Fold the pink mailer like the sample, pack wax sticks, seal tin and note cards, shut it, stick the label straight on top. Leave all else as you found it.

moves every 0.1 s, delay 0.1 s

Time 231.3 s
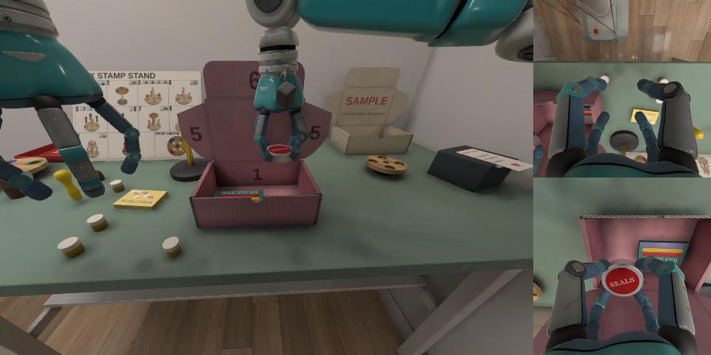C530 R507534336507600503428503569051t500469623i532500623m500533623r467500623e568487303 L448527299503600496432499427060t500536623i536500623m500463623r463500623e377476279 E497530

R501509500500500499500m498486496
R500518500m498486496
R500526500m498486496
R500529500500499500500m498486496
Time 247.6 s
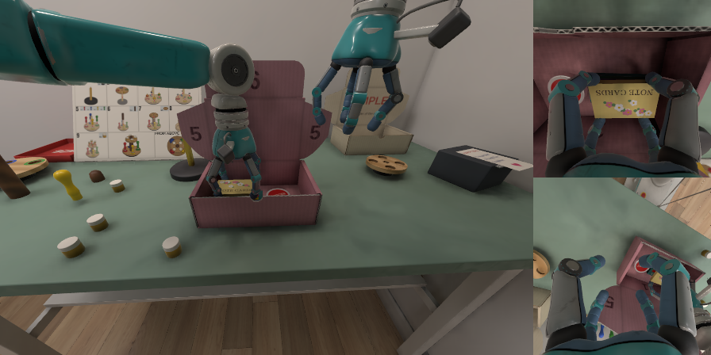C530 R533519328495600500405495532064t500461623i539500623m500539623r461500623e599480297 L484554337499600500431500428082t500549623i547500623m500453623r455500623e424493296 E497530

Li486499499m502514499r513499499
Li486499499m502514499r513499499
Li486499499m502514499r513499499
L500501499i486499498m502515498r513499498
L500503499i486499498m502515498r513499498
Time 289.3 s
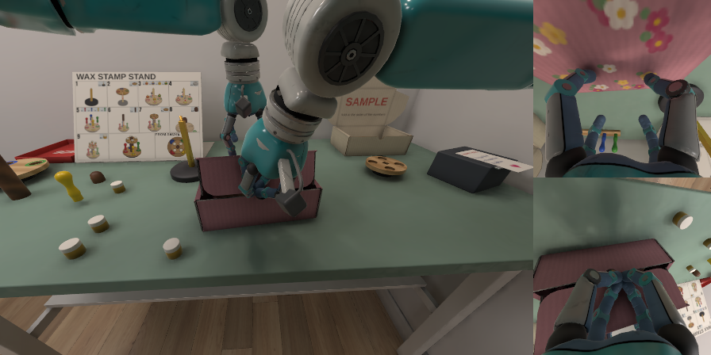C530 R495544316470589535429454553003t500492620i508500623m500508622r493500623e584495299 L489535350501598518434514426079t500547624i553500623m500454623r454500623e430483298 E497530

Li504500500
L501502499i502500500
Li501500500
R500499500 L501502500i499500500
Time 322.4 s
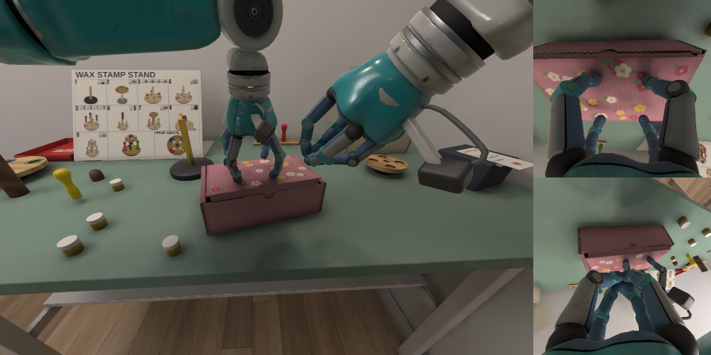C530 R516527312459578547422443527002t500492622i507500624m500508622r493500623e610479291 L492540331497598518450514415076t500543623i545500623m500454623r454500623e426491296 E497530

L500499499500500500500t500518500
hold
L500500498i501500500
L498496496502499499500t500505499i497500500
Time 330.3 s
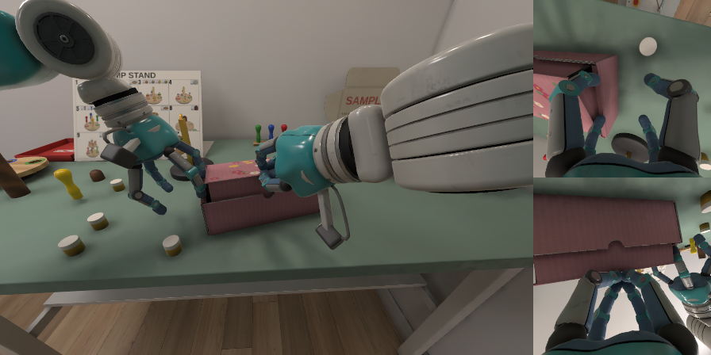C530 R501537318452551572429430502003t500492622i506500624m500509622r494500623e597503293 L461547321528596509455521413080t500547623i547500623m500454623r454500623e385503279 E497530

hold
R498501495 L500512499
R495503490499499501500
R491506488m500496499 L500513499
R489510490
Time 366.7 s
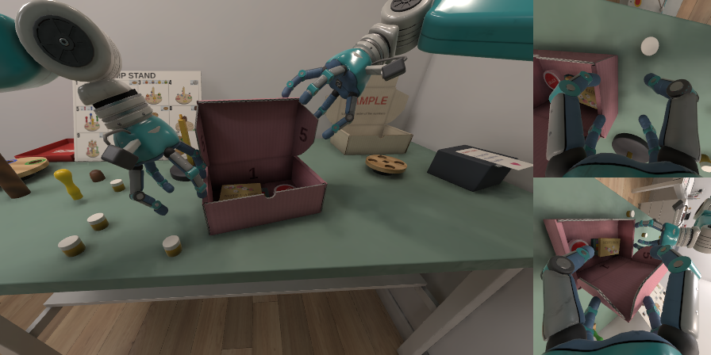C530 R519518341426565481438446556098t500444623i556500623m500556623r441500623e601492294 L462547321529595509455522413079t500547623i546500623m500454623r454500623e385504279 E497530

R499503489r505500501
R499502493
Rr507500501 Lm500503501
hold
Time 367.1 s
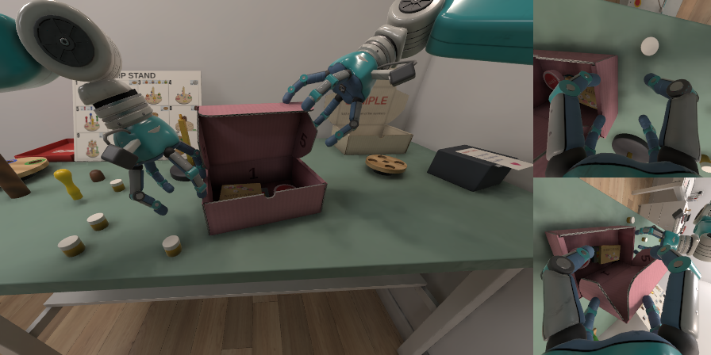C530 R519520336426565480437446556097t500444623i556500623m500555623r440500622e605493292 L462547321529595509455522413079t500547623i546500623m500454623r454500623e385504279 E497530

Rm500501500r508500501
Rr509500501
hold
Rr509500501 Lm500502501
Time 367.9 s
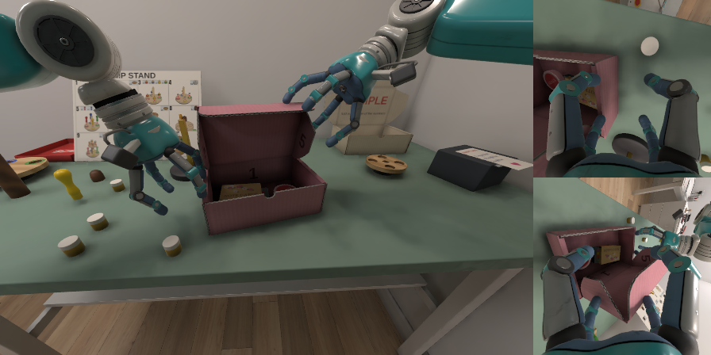C530 R519520336426565480437446556098t500444623i556500623m500556623r443500623e605493292 L462547321529595509455522413079t500547623i546500623m500454623r454500623e385504279 E497530

hold
hold
hold
hold
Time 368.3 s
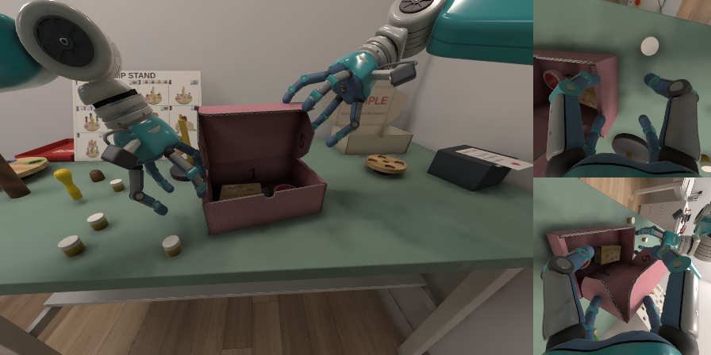C530 R519520336426565480437446556099t500444623i556500623m500556623r445500623e605493292 L462547321529595509455522413079t500547623i546500623m500454623r454500623e385504279 E497530

R498500500
R496500500499499501500r506500500
R496501499500499502500 Li489500500m500501501
R497503498502499502500r505500500
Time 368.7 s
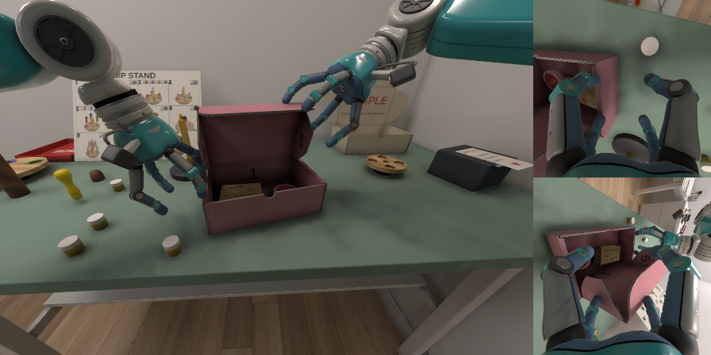C530 R519520336426565480437446556099t500444623i556500623m500556623r445500623e604494292 L462547321529595509455522413079t500547623i546500623m500454623r454500623e385504279 E497530

R499503497504500501500
R499503496504500501500r503500501
R499504496504499502500
R499504496504499502500m500499500r503500501 Li489500501
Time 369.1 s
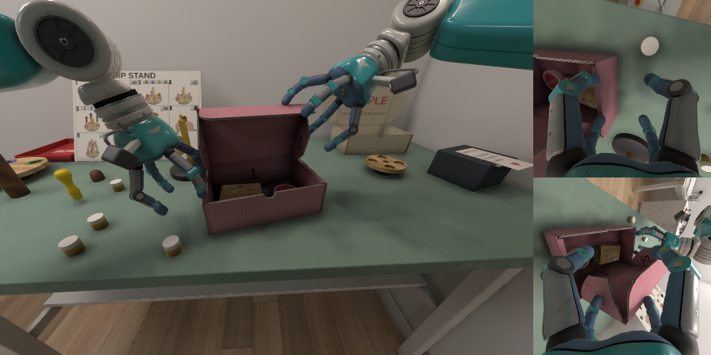C530 R519521335425564483438443554099t500444623i556500623m500557623r446500623e607495291 L462547321529595509455522413079t500547623i546500623m500454623r454500623e385504279 E497530

R499503497504500501500
R500504497504500501500r502500500
R500504497504499502500
R500504497504499502500r501500500
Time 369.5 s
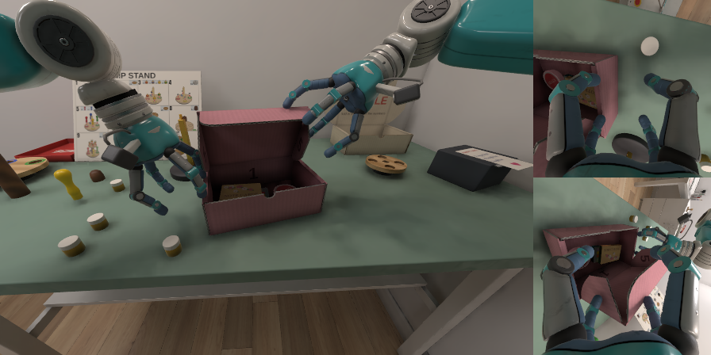C530 R519523333424564488440438550099t500444623i556500623m500557623r446500624e609497288 L462547321529595509455522413079t500547623i546500623m500454623r454500623e385504279 E497530

R500504497504500502500m500498500e506500496 Lm500500501
R500504497504500501500e506500496
R500504497504499501500
R500505497504499501500r502500500
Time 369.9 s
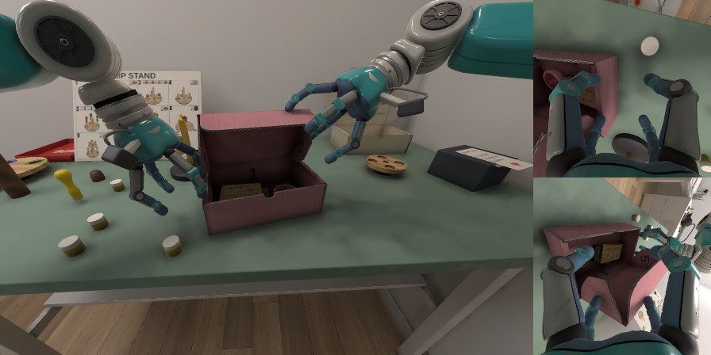C530 R519525331423563492441433546100t500444623i556500623m500557623r444500623e612497286 L462547321529595509455522413079t500547623i546500623m500454623r454500623e385504279 E497530

R500505497504499501500
R500504498504500502500m500496501
Rr502500501
Rm500495501
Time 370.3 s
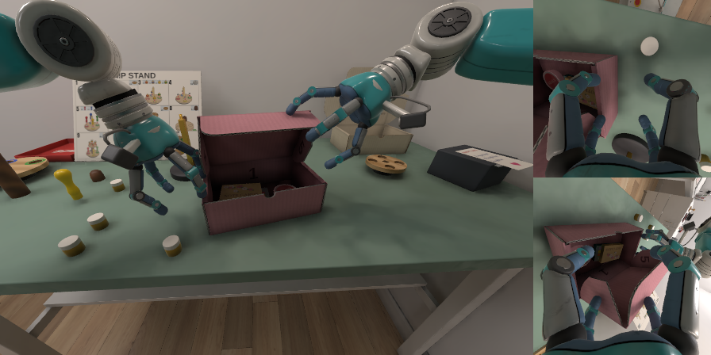C530 R520527330422562495442430541100t500444623i556500623m500558623r444500623e614499284 L462547321529595509455522413080t500547623i546500623m500454623r454500623e385504279 E497530

Rm500495501
Rm500495501
Rm500494501
R499501500501499500500
R501506497505499500500r501500500 Lm500499501
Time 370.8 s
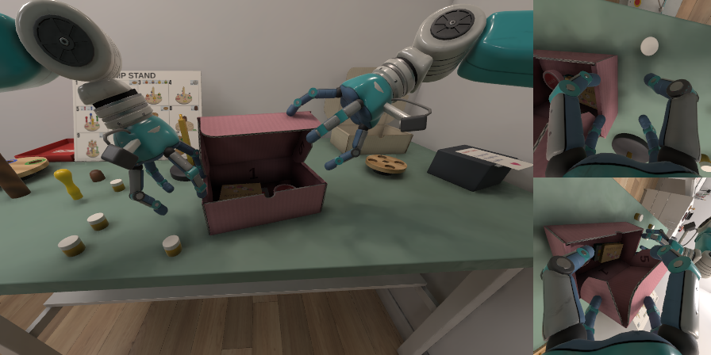C530 R520527330421561496443429541100t500444623i556500623m500558623r444500624e615500283 L462547321529595509455522413080t500547623i546500623m500454623r454500623e385504279 E497530

R502511494508499501500m500494501
R503514493510500503500
R504515493511500503500m500494501
R504516493509500502500
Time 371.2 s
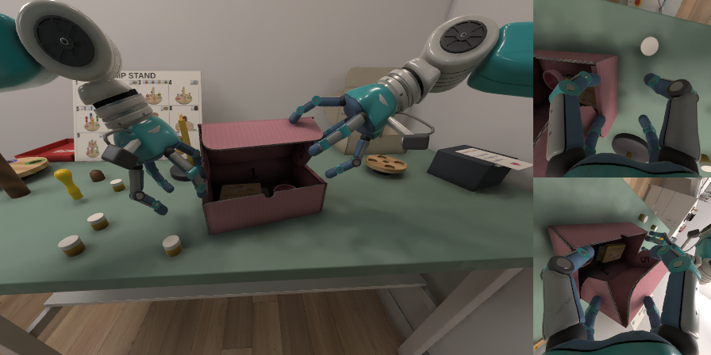C530 R521531328420560502444424532099t500444623i556500623m500557623r444500623e618502279 L462547321529595509455522413080t500547623i546500623m500454623r454500623e385504279 E497530

R504515493505500501500m500493501r502500500
R504514493
R503513494500500500500r503500500
R503512495m500494500r504500500 Li490500501
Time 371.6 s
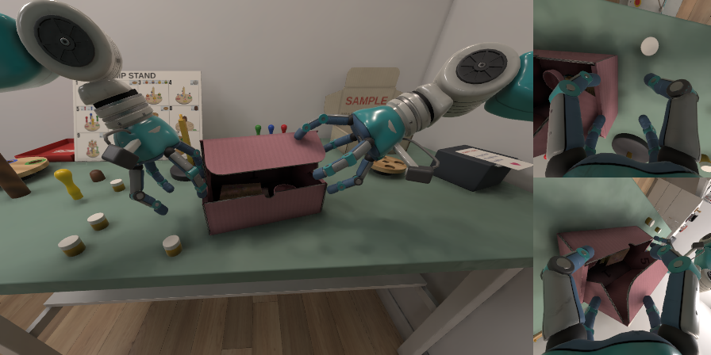C530 R522537324419558508445420524099t500444623i556500623m500556624r442500623e621506274 L462547321529595509455522413080t500547623i546500623m500454623r454500623e385504279 E497530

R502510497
R501506499
hold
Rr504500501
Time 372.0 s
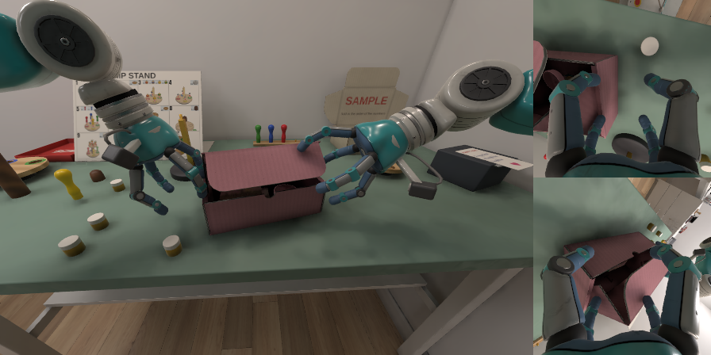C530 R523541322418557508446420524098t500444623i556500623m500555623r443500623e622508272 L462547321529595509455522413080t500547623i546500623m500454623r454500623e385504279 E497530

hold
R501500502 Lm500498501
R503497501m500496500
R506493500
R507486500r501500500
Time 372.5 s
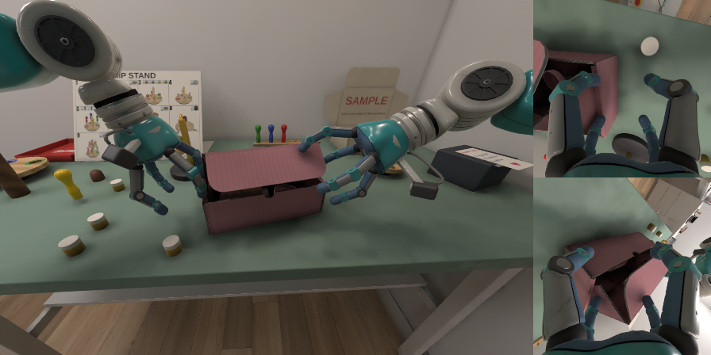C530 R524540322419558508445420524096t500444623i556500623m500554623r445500623e623508271 L462547321529595509455522413080t500547623i546500623m500454623r454500623e385504279 E497530

R507480500m500499500r498500499
R506472501m500502500
R504472502m500503500r498500500e505481504
R501483502m500504500e503487503
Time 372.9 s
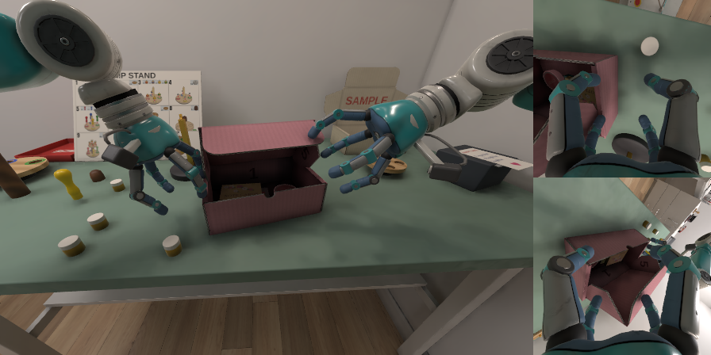C530 R527532321419558508445420525095t500444623i556500623m500552623r445500623e625503271 L462547321529595509455522413080t500547623i546500623m500454623r454500623e385504279 E497530

Re500495502
R500499501
hold
R498497502499501498500t500507500i494500500m500494500r506500500
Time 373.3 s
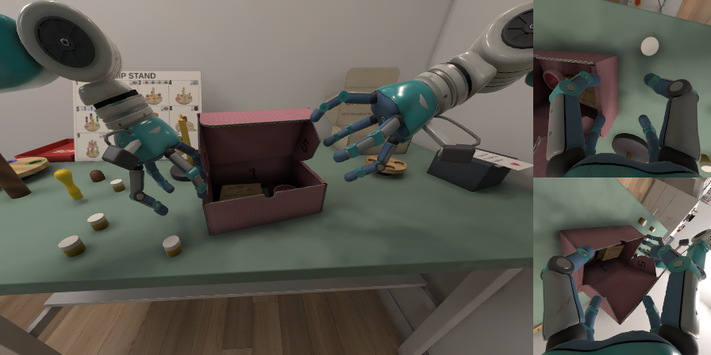C530 R527528322419558508445420525098t500444623i556500623m500556623r444500623e626500272 L462547321529595509455522413080t500547623i546500623m500454623r454500623e385504279 E497530

R492489505496502494500t500513500i488500500m500488500r511500500
R485481509494503489500i488500500m500488500r511500500
R481479511494504486500i488500500m500488500r512500500
R480481511493505485500t500503500i488500500m500488500r512500500 Lm500497501
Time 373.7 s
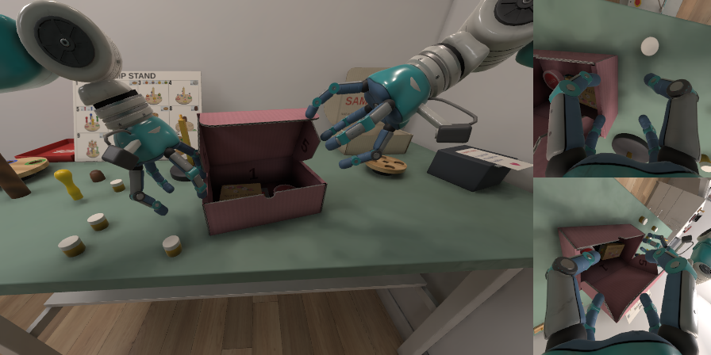C530 R525525323423563507441424529082t500453623i549500623m500549623r451500623e623495278 L462547321529595509455522413080t500547623i546500623m500454623r454500623e385504279 E497530

R479482511493505485500t500503500i488500500m500488500r512500500
R478482511493504485500t500508500i494500500m500493500r510500500
R478484510493503485500t500512500i495500500m500495500r505500500
R478488507494503484500t500504499i493500498m500493498r508500498
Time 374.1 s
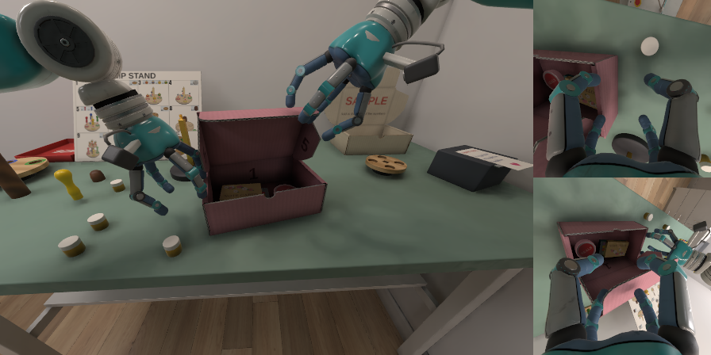C530 R516516328441581504428445542061t500460623i534500623m500535623r464500623e609483291 L462547321529595509455522413080t500547623i546500623m500454623r454500623e385504279 E497530

R477494504496502484500t500512496i477500492m500477492r524500492 Li491500501
R476499503497501483500t500520491i465500482m500464481r539500481
R477501502497500483500t500521491i470500483m500465481r538500480
R478502501497500484500t500488504i516500507m500513506r492500504 Li493500501
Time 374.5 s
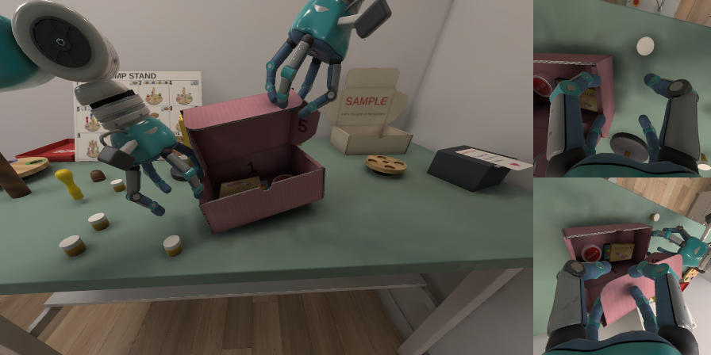C530 R507513331462592500419467549029t500476619i514500616m500518617r477500619e592474300 L460547321528596509455521413080t500547623i544500623m500454623r454500623e384504278 E497530

R480502500497500486500t500486507m500527513r482500508 Li495500501
R483505500497500489500t500486506m500526512r480500507 Li497500501
R489505501498499494500t500498502m500523508r490500503 Li498500501m500499500
Rt500501500i505500501m500519505 L503512500
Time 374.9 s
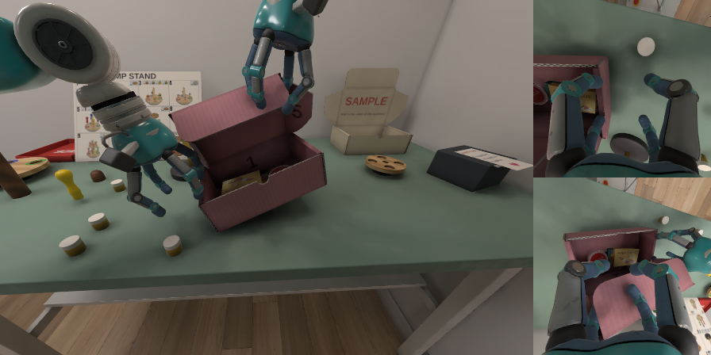C529 R501512331482598497415486552040t500468623i526500622m500521620r463500624e576468304 L461548321528596509456521413081t500547623i543500623m500453623r454500623e384504279 E497530

Rm500520504r504500500 Li499500502m500499501
Rm500519504r508500500 L503512500
Rt500501500m500519504r512500499 L503513500i500500502m500500501
Rm500519504r514500499 Li501500502
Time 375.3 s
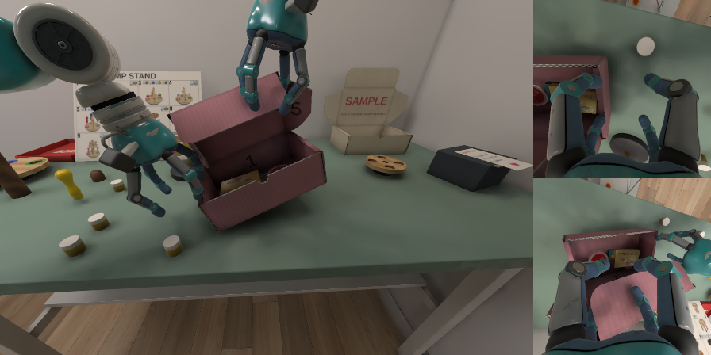C530 R500512331484599496415488551044t500469623i530500623m500527622r456500625e574468304 L461548321528596509455521413081t500547623i543500622m500453623r454500623e384504278 E497530

Rm500519503r516500498
Rm500519503r518500498 Li502500502
Rm500519503r519500497 Li503500502
Rm500519503r520500497
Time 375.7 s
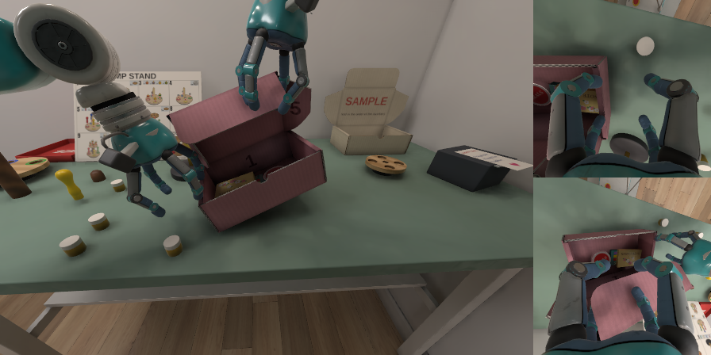C529 R499512330483598495414488550046t500469623i531500623m500529622r459500624e574468304 L460548321528596509455522413081t500547623i543500623m500453623r454500623e384504278 E497530

Rm500520503r521500497 Li504500502
Rr521500497 Li505500502m500500501
Rr522500496
Rr522500496 Li506500502
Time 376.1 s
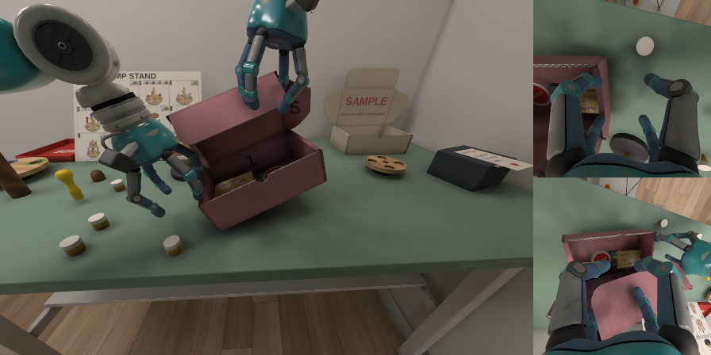C529 R499512330483598495414487550047t500469623i531500623m500530622r463500623e574468304 L460548321528596509455522413081t500547623i543500623m500453623r454500623e384504278 E497530

Rm500520504r523500496 Li507500503m500501502
Rm500521504r523500496 Li508500503
hold
Rm500522503r523500495 Li509500502m500501501
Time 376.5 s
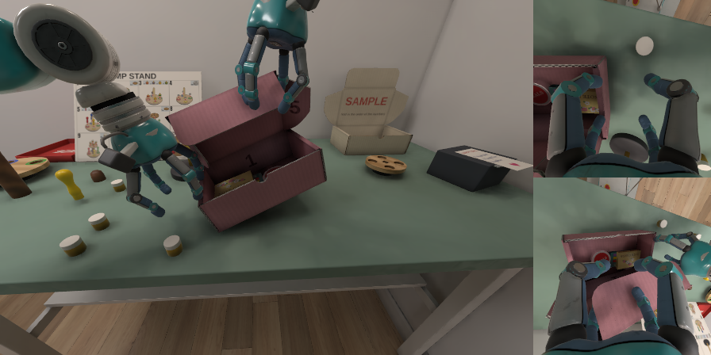C529 R499511330482598495414487549046t500469623i531500623m500529623r466500623e574468304 L460548321528596509455522413080t500547623i543500623m500453623r454500623e384504279 E497530

Rm500523503 Li510500502
Li511500501
Rm500524503r523500494
Li512500501m500501500
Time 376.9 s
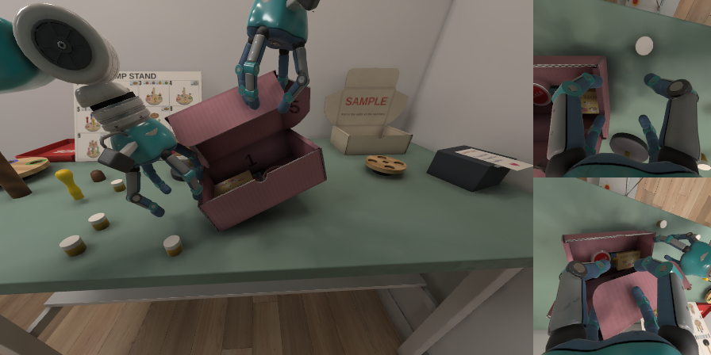C529 R499511330482598494414487549046t500469623i531500623m500529623r467500623e574468304 L460548321528596509455522413080t500547623i543500623m500453624r454500623e384504279 E497530

Rm500525503 Li513500501
hold
Rm500526503 Li514500501
Li515500501
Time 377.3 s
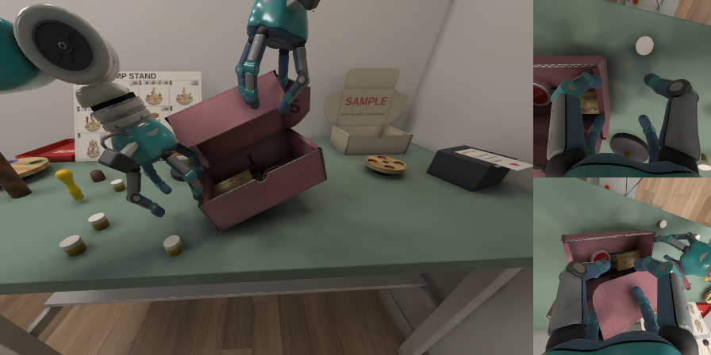C529 R499511330482598494414487549046t500469623i531500623m500529623r469500623e574468304 L460548321528596509455522413080t500547623i543500623m500453623r454500623e384504278 E497530

hold
Rm500526503 Li516500501
Rm500527503r522500495
Li517500501
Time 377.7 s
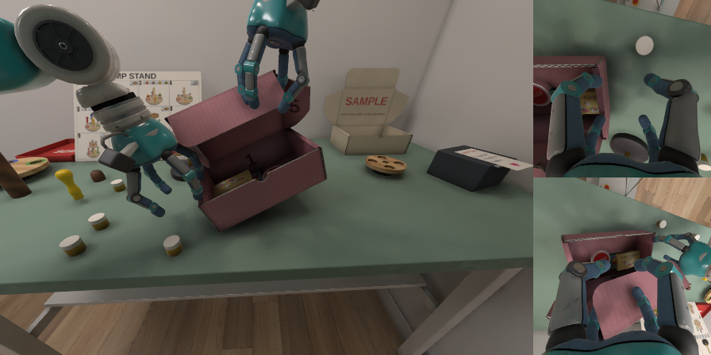C529 R499511330482598494414487549046t500469623i531500623m500529623r469500623e574468304 L460548321528596509455522413080t500547623i543500623m500453623r454500623e384504279 E497530

Li518500500m500502500
Rm500527502r523500494
Li519500500
Lm500502501
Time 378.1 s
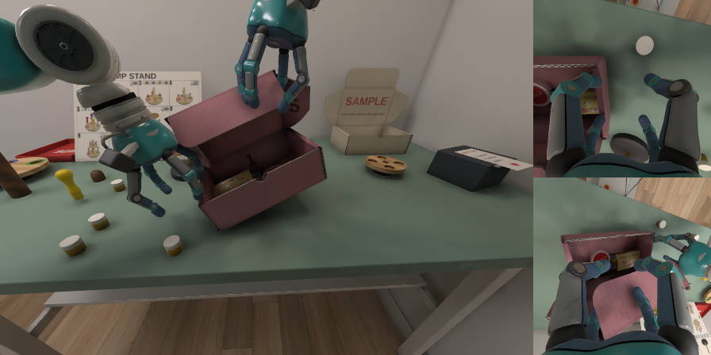C529 R499511330482598494414487548047t500469623i531500623m500530623r468500623e574468304 L460548321528596509455521413080t500547623i544500623m500453623r454500623e384504279 E497530

Rm500528502 Li520500500
R502509504501503499500
R506511505500503501500 L505512500i521500500
R510513506499504503500 L507511500i521500500
